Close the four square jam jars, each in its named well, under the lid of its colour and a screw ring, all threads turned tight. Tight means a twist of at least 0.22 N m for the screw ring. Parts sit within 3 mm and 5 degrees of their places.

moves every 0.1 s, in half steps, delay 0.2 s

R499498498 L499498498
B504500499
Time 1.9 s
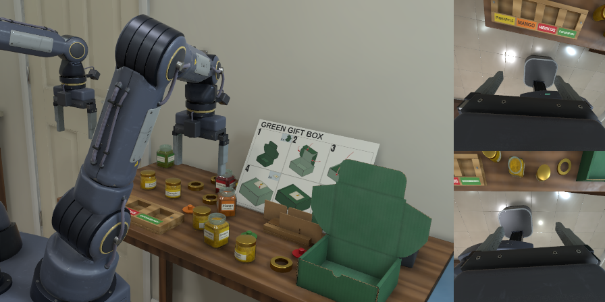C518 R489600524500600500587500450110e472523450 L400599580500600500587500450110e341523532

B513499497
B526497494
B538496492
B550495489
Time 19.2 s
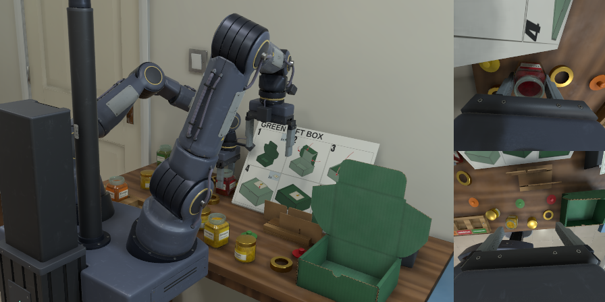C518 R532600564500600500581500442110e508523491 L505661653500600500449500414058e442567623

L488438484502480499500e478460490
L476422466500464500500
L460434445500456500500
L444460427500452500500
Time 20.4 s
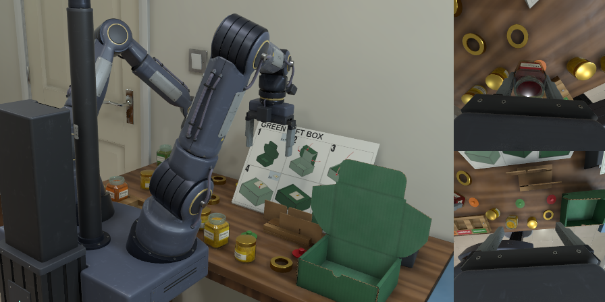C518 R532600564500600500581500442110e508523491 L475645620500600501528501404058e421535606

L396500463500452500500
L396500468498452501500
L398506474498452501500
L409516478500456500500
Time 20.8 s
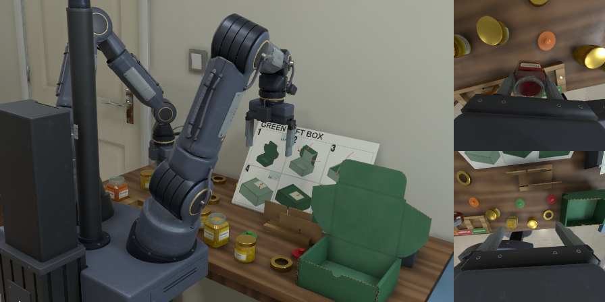C518 R532600564500600500581500442110e508523491 L454646612500600500560500420058e409527597

L437524486500466500500
L465524490500478500500
L486514496500490500500
hold
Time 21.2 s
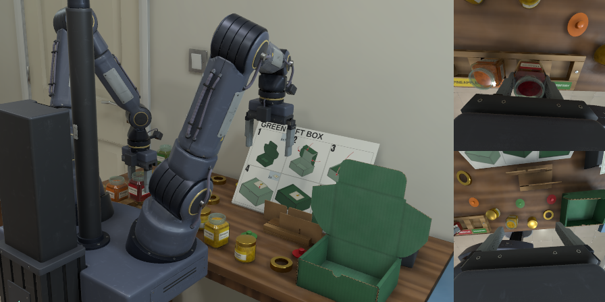C518 R532600564500600500581500442110e508523491 L438650608500600500580500440058e400524593

hold
hold
L499498498
L499500498
L499504498
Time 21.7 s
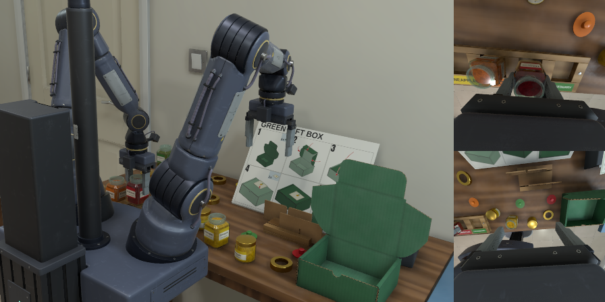C518 R532600564500600500581500442110e508523491 L437652608501600500582500442058e401525594

L499508498
L500510497
L500510497
L499508498
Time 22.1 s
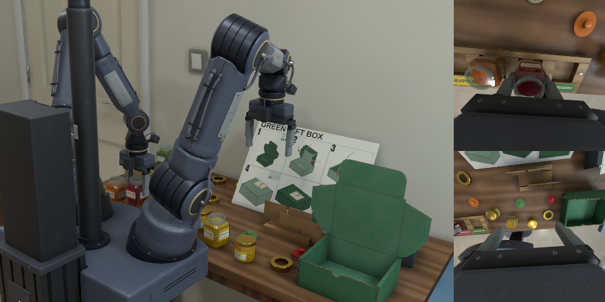C518 R532600564500600500581500442110e508523491 L437653608501600500582500442058e402525594

L499508498
L499508498
L499510498
L499508498500498500500
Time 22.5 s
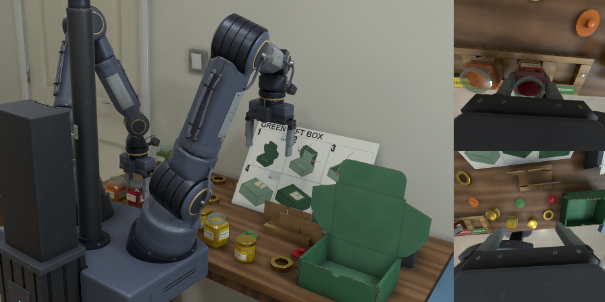C518 R532600564500600500581500442110e508523491 L437655608501600500582500442058e405526596

L499510498
L499508498
L500506500
hold
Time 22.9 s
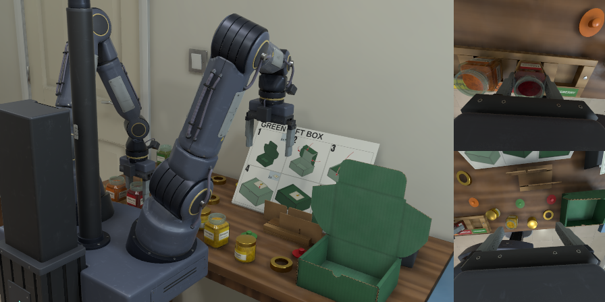C518 R532600564500600500581500442110e508523491 L437658607500600500582500443058e408527598

L499500498
hold
hold
L499498498
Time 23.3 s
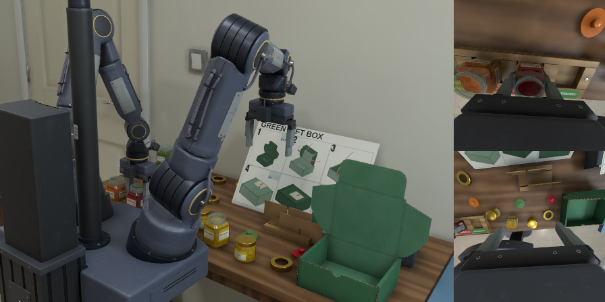C518 R532600564500600500581500442110e508523491 L437659608500600500582500443058e410528598

hold
hold
hold
L499500498500500500514
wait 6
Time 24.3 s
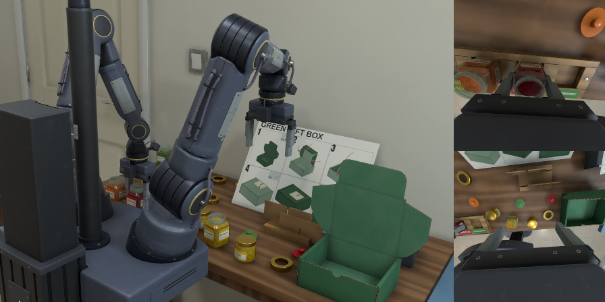C518 R532600564500600500581500442110e508523491 L437659608500600500582500443069e410528598

hold
R501498486 L497484500
R505496469 L499466498
R511492443 L502438496
R516490420 L509420492501500502506
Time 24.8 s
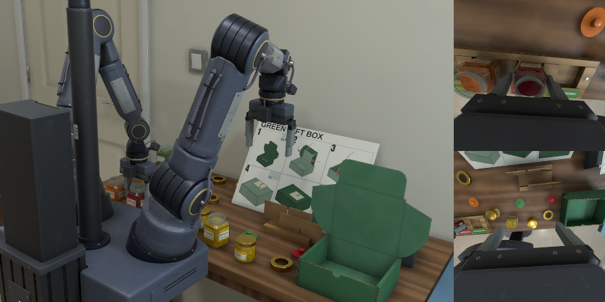C518 R533600563500600500581500442110e508523491 L437658608500600500582500443072e408527598

R518490405 L530422477501504502500
R521490402 L554438459500506500500
R522490404 L572460446500506500500
R524492400 L582474439500506500500
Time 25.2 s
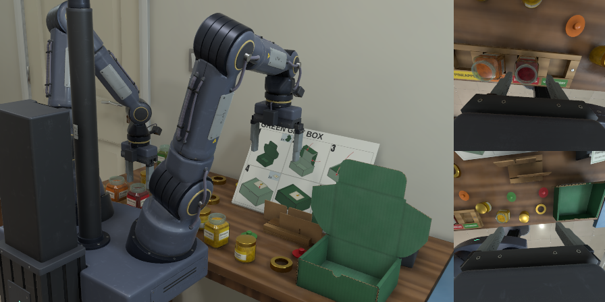C518 R536598548500600500581500442110e499523480 L440643605500600501581500442072e395523589

R523494398 L583488436498506501500
R521496399 L583496436497506500500
R518500405 L583502436499506498500
R516508412 L584504438500508497500
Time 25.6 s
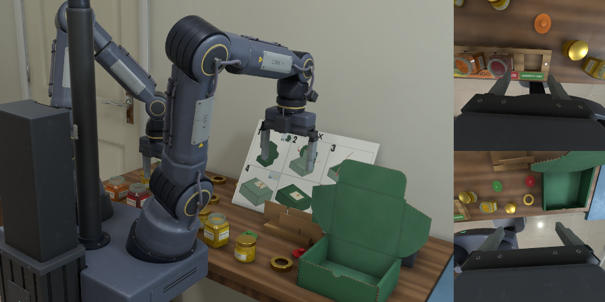C518 R541597527500600500581500442110e488524471 L456637594499600501579501438078e403522587

R512514437 L583504436499508498500
R507516465 L583506436499506498500
R502510487 L581508441500506500500
R499504496 L582510439500506500500
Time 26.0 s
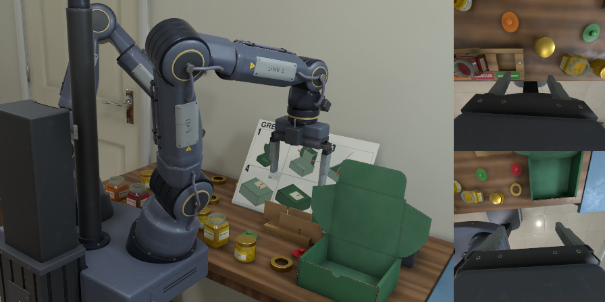C518 R545598509500600500581500442110e480525467 L474638580500600500576500434078e419524584

L577514442499506498500
L569520445500506497500
L548524464
L527522479499504498500
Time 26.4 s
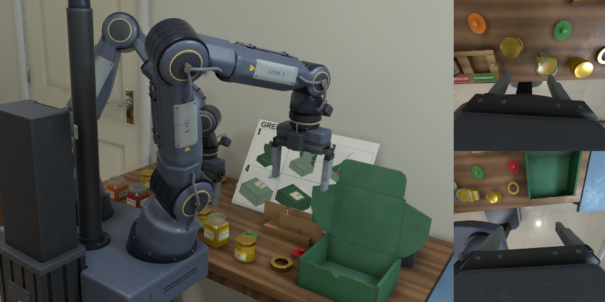C518 R545600508500600500581500442110e480525467 L492640568499600500573501431078e436529579

L508512493499502498500
L502504499
hold
hold
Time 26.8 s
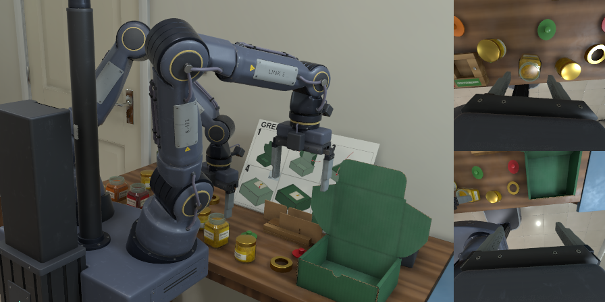C518 R545600508500600500581500442110e480525467 L499645562500600500571500429078e444533576

hold
hold
hold
R494496500
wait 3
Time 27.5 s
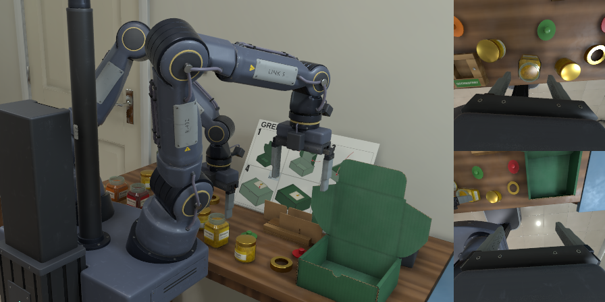C518 R545600508500600500581500442110e480525467 L500645562500600500571500430078e444533576

L498514501
L500532503
L497552503
L498564501
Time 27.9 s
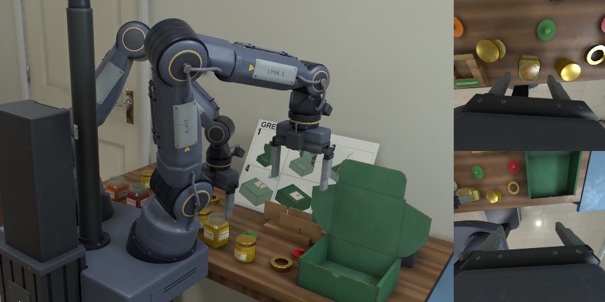C518 R545600508500600500581500442110e480525467 L500646562500600500571500430078e444533576

L497558500
L497544500
L497520500
L497506500
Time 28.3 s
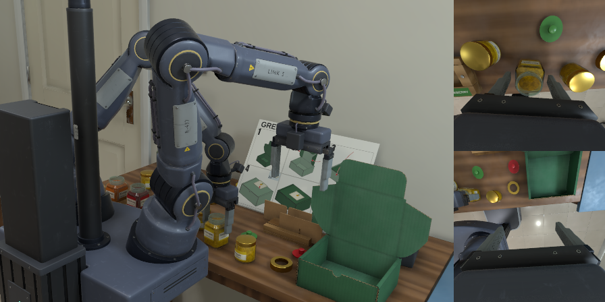C518 R545600508500600500581500442110e480525467 L500658562500600500571500430078e452539575

hold
L497498500500498500468
hold
hold
hold
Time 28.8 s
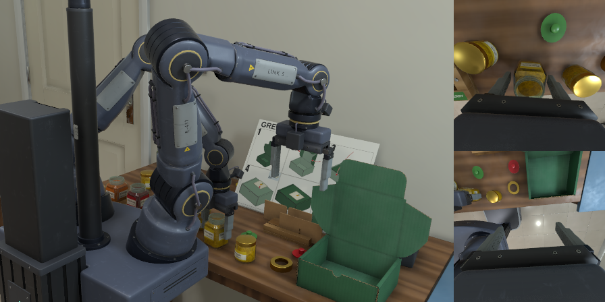C518 R545600508500600500581500442110e480525467 L500661563500600500571500430078e454540575

hold
hold
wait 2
L498482501
L496462501
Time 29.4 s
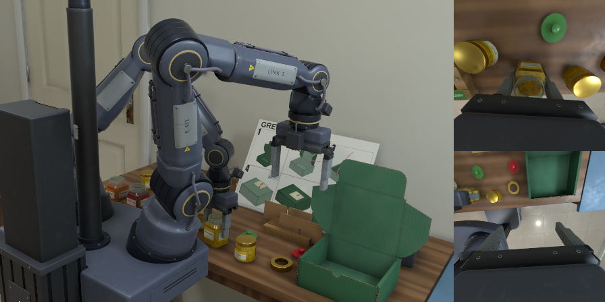C518 R545600508500600500581500442110e480525467 L500661563500600500572500430058e454540575

R497498500 L488434508
L475412514500498500500
L457410530500496500500
L440422541
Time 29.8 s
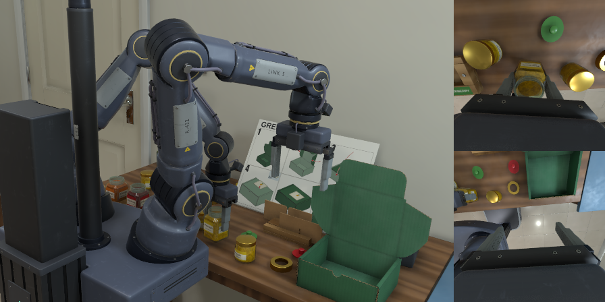C518 R545600508500600500581500442110e480525467 L499654563500600500572500430058e449536576

L425442551500496500500
L417454556
L412468560500496500500
L412476563
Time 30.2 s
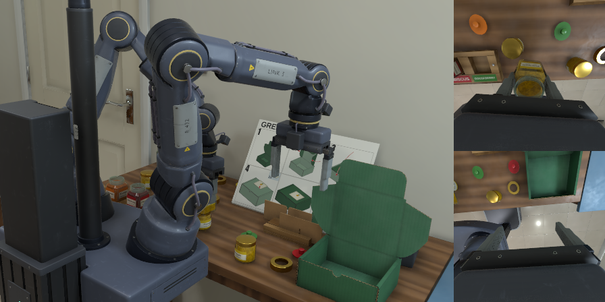C518 R545600508500600500581500442110e480525467 L488638571500600500573500432058e430527580

L409480566501496502500
L411482562
L411484562500496500500
L411484562
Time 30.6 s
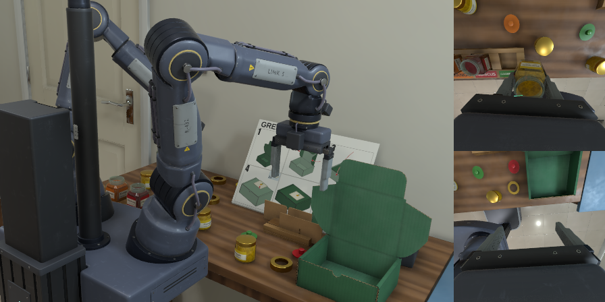C518 R545600508500600500581500442110e480525467 L469632584500600500575500434058e410522584

L410484564501498502500
L412484563501498502500
L409484563501496502500
L409484563500496500500
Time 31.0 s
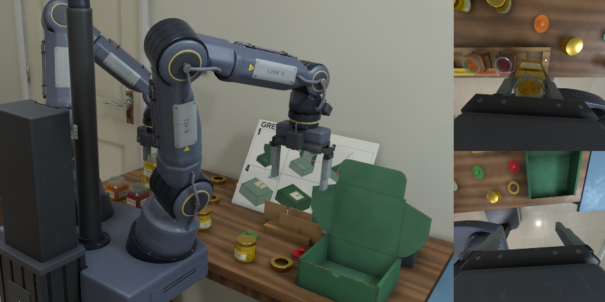C518 R545600508500600500581500442110e480525467 L450630598500600500576500435058e391521584

L413484562500496500500
L413484565501496502500
L410486564501496502500
L410492564
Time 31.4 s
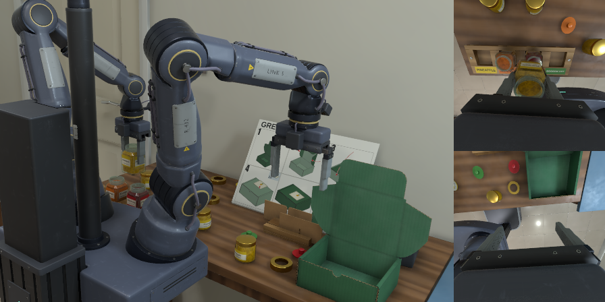C518 R545600508500600500581500442110e480525467 L432627611501600499578499438058e377523579

L412508563501498502500
L418524561501496502500
L428548554
L441570545501496502500
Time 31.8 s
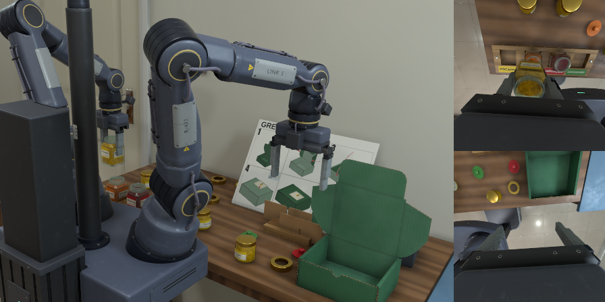C518 R545600508500600500581500442110e480525467 L412626624500600500579499439058e371523574

L457588532
L475588519500498500500
L488570510500498500500
L495548504
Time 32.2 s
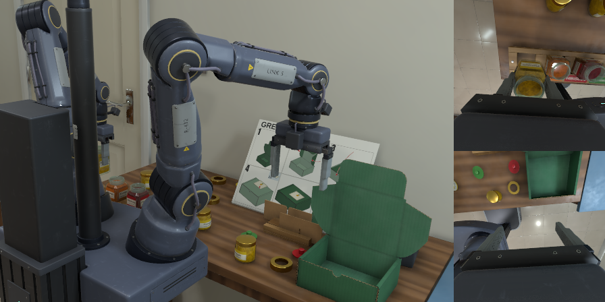C518 R545600508500600500581500442110e480525467 L400640634500600500581500441058e381523585

L500522500
hold
hold
hold
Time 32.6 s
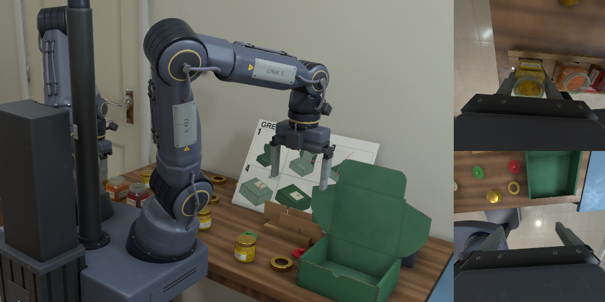C518 R545600508500600500581500442110e480525467 L398652635500600500582500442058e387526596

hold
hold
L502498499
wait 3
L499500498
L499504498
L499508498
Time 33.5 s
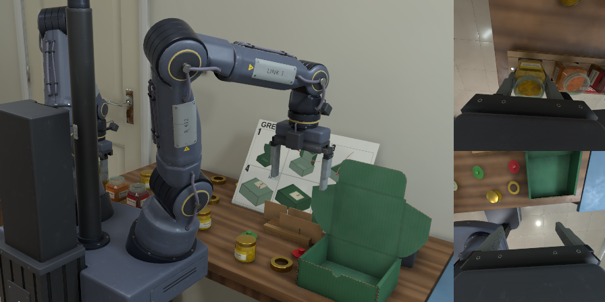C518 R545600508500600500581500442110e480525467 L398652635500600500582500442058e387526596

L499510498
L499510498
L502508499
L500508500
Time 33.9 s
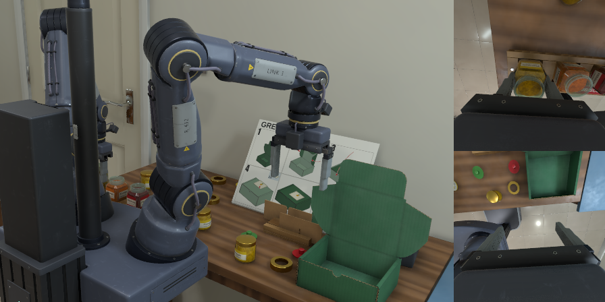C518 R545600508500600500581500442110e480525467 L398654635500600500582500442058e388527598

L499508498
L499510498
L499510498
L499508498
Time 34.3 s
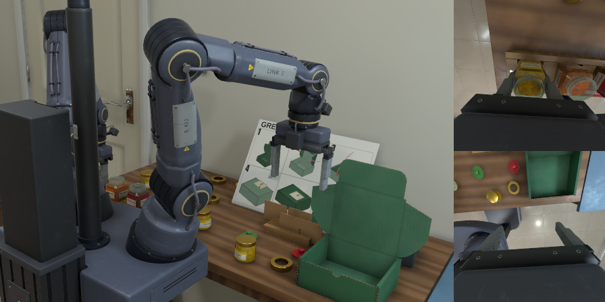C518 R545600508500600500581500442110e480525467 L398656635500600500582500442058e389528600

L500508500
L499506498
hold
hold
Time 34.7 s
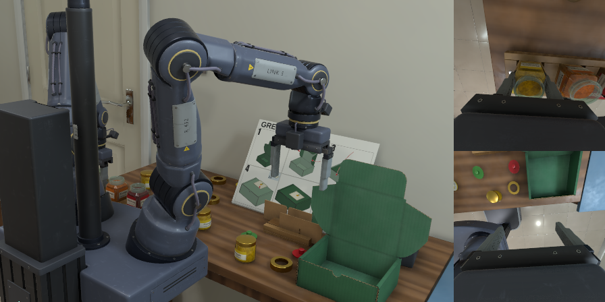C518 R545600508500600500581500442110e480525467 L398659635500600500582500442058e391529603

L500502497500498500514
hold
hold
hold
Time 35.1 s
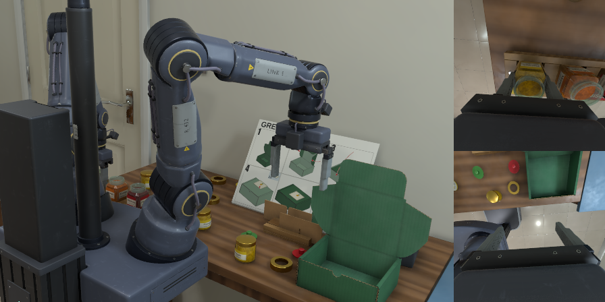C518 R545600508500600500581500442110e480525467 L398659635499600500582501443058e391530603

hold
hold
L500498500
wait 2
L499496498
L499484498
